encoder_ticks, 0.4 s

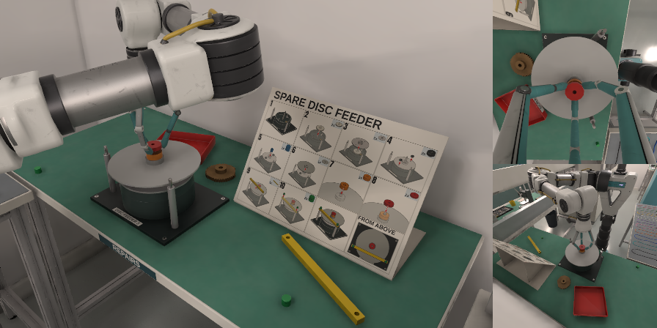R joints 102 34 -97 100 -82 88 95, 480 -60 160, 0 0 -100, -87 49 0, 32, tips 0 -23 198, 20 10 199, -19 11 199. Torso joints 374. Base. Camera -64 -774 627, 67 53 -51, 62 -78 0
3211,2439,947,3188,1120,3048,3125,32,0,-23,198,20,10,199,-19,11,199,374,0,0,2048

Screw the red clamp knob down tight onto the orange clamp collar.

3240,2438,912,3189,1138,3027,3797,17,0,-12,195,7,1,195,-8,0,195,373,0,0,2048
